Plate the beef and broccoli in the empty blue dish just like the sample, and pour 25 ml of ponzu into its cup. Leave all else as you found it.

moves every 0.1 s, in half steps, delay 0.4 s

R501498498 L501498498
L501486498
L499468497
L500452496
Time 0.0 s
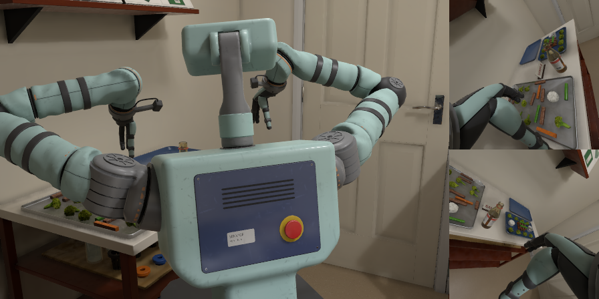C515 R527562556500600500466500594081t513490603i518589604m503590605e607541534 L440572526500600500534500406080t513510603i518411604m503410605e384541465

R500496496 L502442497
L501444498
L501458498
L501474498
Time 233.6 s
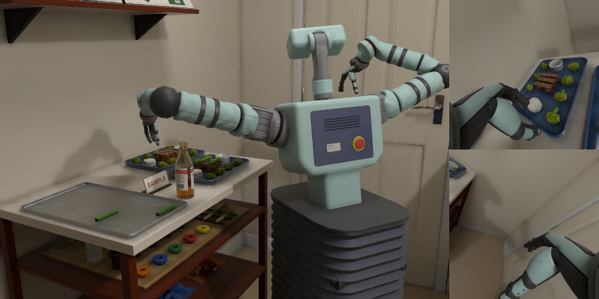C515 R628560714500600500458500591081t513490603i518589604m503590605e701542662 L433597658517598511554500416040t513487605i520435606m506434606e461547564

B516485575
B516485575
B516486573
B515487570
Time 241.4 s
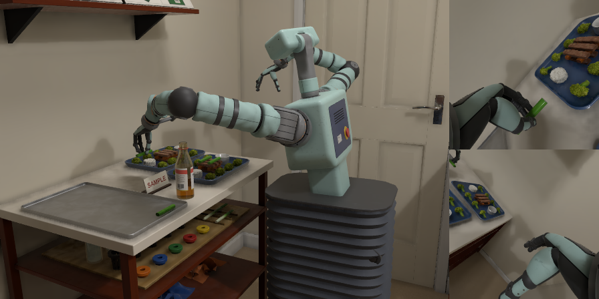C515 R549560741500600500411500545081t513490603i518589604m503590605e639542743 L426603648500600500585500447009t513473605i520452605m506452606e472548567

L514498615
L513498604
L511498586
L508502559
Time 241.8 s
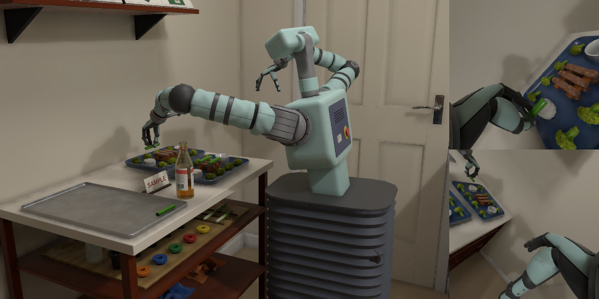C515 R549560741500600500411500545081t513490603i518589604m503590605e639542743 L429603675500600500585500447009t513473605i520452605m506452606e471548592

L504504534502498501500
L499502513
L500500500
hold
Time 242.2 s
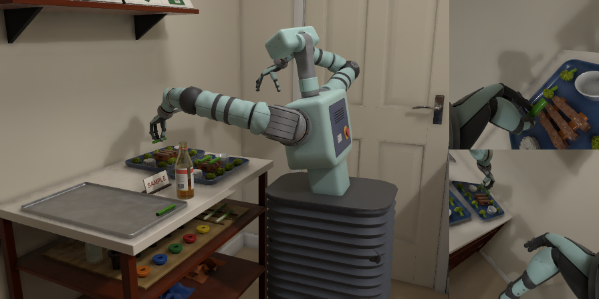C515 R549560741500600500411500545081t513490603i518589604m503590605e639542743 L432603699500600499585499447009t513473605i520452605m506452606e477553616

hold
L502496497
hold
L501496494
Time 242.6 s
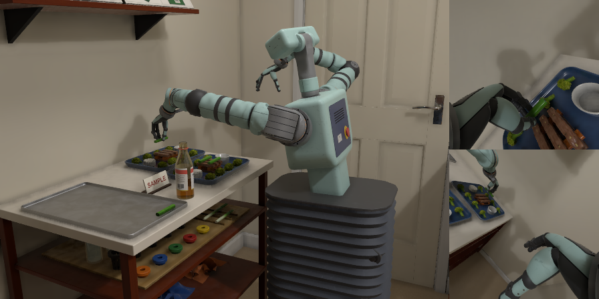C515 R549560741500600500411500545081t513490603i518589604m503590605e639542743 L433604704500600500585500448009t513473605i520452605m506452606e480556622

L499496493
hold
hold
L503496495
hold
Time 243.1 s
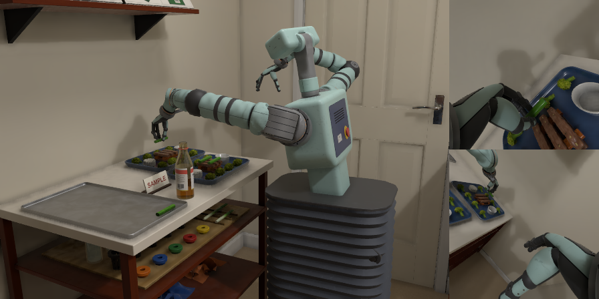C515 R549560741500600500411500545081t513490603i518589604m503590605e639542743 L433604704500600500585500448009t513473605i520452605m506452606e480556621

L502496497
hold
hold
hold
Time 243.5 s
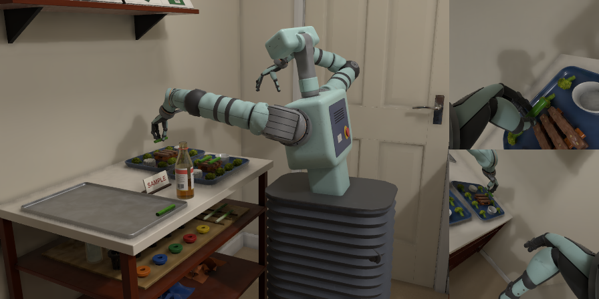C515 R549560741500600500411500545081t513490603i518589604m503590605e639542743 L433604704500600500585500448009t513473605i520452605m506452606e479556621

L504504497
L505514498
L505524498500502500500
L504530497
L505530496
L505526496
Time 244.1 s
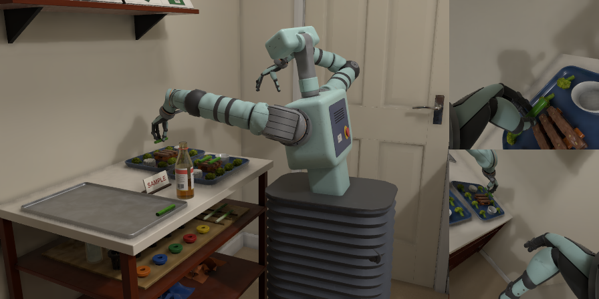C515 R549560741500600500411500545081t513490603i518589604m503590605e639542743 L433606704500600500585500448009t513473605i520452605m506452606e479556621

L502516497
L502508497t501495499i499502500
L502502497t500498500i500501500m500501500
Lt500501500i500499500m500499500
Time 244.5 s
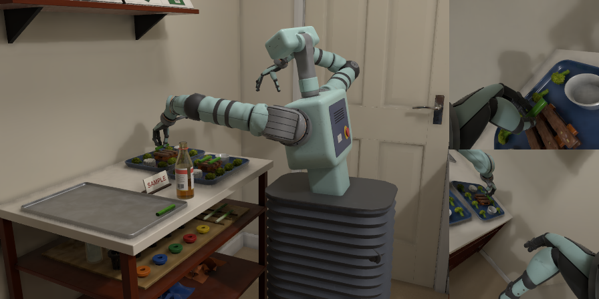C515 R549560741500600500411500545081t513490603i518589604m503590605e639542743 L434613704500600500585500447009t513473605i520452605m506452606e479559621

Lt500501500m500498500
Lt500502500i500498500m500498500
Li500498500m500498500
hold
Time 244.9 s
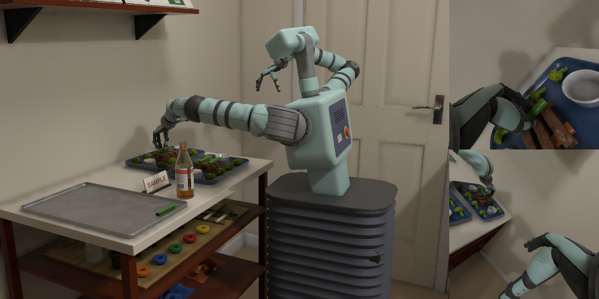C515 R549560741500600500411500545081t513490603i518589604m503590605e639542743 L434615704500600500585500447010t513474605i520451606m506452606e479561621

Lt500499500i500498500m500497500
Li500498500
L502498497t500500499i500497500m500497500
L505498496
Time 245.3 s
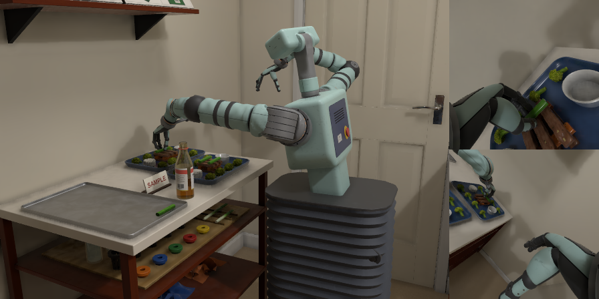C515 R549560741500600500411500545081t513490603i518589604m503590605e639542743 L434615704500600500585500447014t513476605i520449606m506449606e479561621

hold
Lm500500499
hold
hold
L500472496e503486502
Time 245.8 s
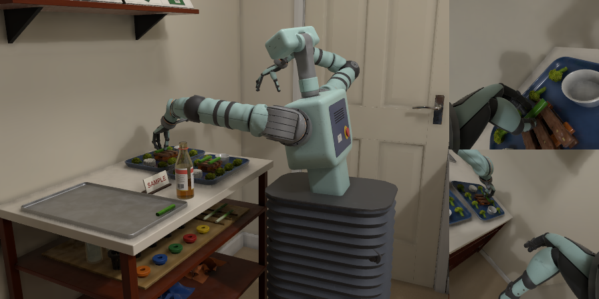C515 R549560741500600500411500545081t513490603i518589604m503590605e639542743 L434615704500600500585500447017t513475604i520446606m506446606e479561621

L502446488e499468493
L505434455e484452450
L507436417t499503500i500497499m500496500
L508456388t499505500i500495499m500495500
L508478371i500495500
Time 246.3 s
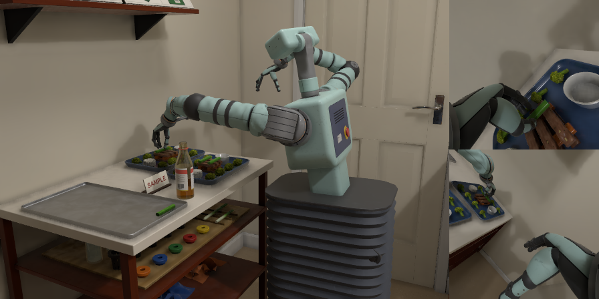C515 R549560741500600500411500545081t513490603i518589604m503590605e639542743 L434611704500600500585500447017t513476604i520445606m506446605e479559621

L510492368
L510498368499498497500
L510500368e509486381
L510498368498498499500
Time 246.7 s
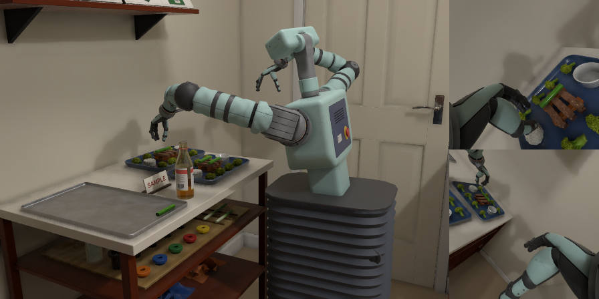C515 R549560741500600500411500545081t513490603i518589604m503590605e639542743 L435601685499600501585501447024t513479604i520442605m506442605e473548603

L510498368
L510500368
L508498367
L507500369499498497500
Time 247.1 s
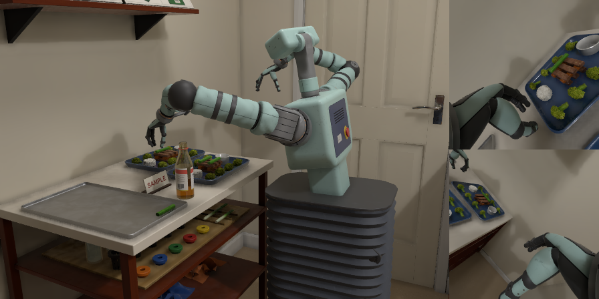C515 R549560741500600500411500545081t513490603i518589604m503590605e639542743 L437600656499600501585501448027t512481604i520440605m506441605e472544574

L507498369
L507498369498498499500
L504498369
L502498368
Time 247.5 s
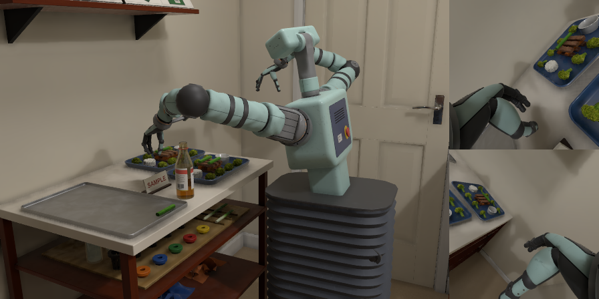C515 R549560741500600500411500545081t513490603i518589604m503590605e639542743 L438600627499600501586501448027t512481604i520440605m506441605e481544548

L508498367498498499500
L518498370e588514449
L534498377e597520453
L550500386e602520461
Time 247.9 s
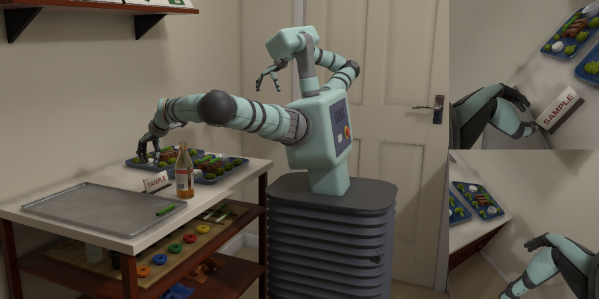C515 R549560741500600500411500545081t513490603i518589604m503590605e639542743 L439601598500600501586501449027t512481604i520440605m506441605e498546527

L556512403e596518471
L554526425e579516482
L535536453e546512491
L516536479e513506498
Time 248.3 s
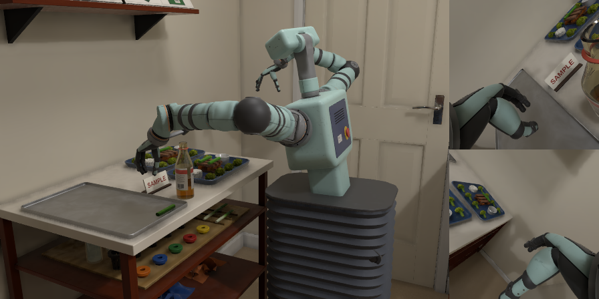C515 R549560740500600500411500545081t513490603i518589604m503590605e639542743 L444601570500600501587501450027t512481604i520440605m506441605e519549514

L506522494
hold
L502498501500498500500
L503496499
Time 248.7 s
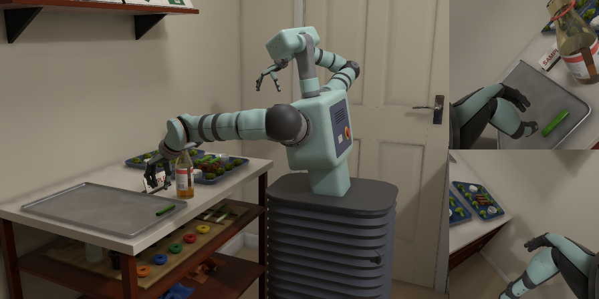C515 R549560740500600500411500545081t513490603i518589604m503590605e638542744 L454608556500600501586501450027t512481604i520440605m506441605e537553509

hold
hold
hold
L501498503
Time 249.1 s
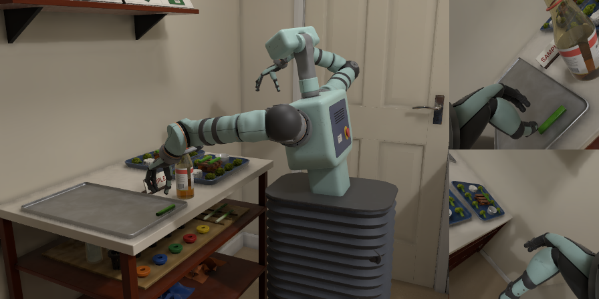C515 R549560741500600500411500545081t513490603i518589604m503590605e638542744 L454610556500600500587500451027t512481604i520440605m506441605e537553509

hold
L502498501
hold
hold
hold
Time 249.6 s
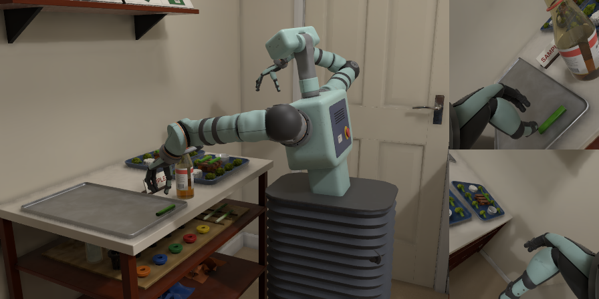C515 R549560741500600500411500545081t513490603i518589604m503590605e638542744 L454610556500600500587500451027t512481604i520440605m506441605e537553509

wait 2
L506514506
L509532512
L510548515
L508558511500502500500
L506548506e481504501
L504532500e488506500
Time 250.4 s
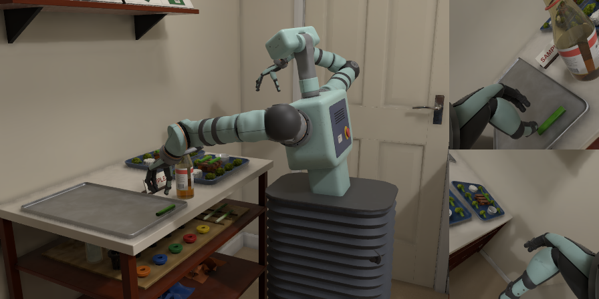C515 R549560741500600500411500545081t513490603i518589604m503590605e638542744 L454611557500600500587500451027t512481604i520440605m506441605e536552509

L503514499
hold
hold
Lt500498500i500503500m500502500
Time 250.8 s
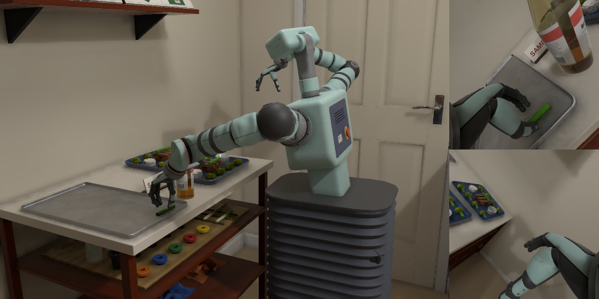C515 R549560741500600500411500545081t513490603i518589604m503590605e639542744 L455623559500600500586500450027t512481604i520440605m506441605e532552510

Lt500496500i500505500m500505500
Li500505500
Lt500497500i500505500m500505500
Lt500497500i500505500m500505500
Lt500497500i500505500m500505500
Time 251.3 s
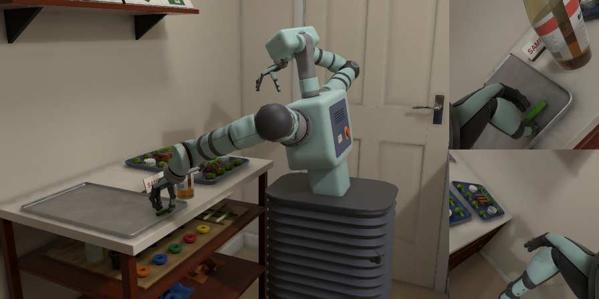C515 R549560741500600500411500545081t513490603i518589604m503590605e638542744 L455625559500600500586500450027t512480604i520441605m506441605e531552510

Lt500497500i500505500m500505500
Lt500497500i500505500m500505500
Lt500501500i500506500m500505500
Lt500499499i499501499m500501499
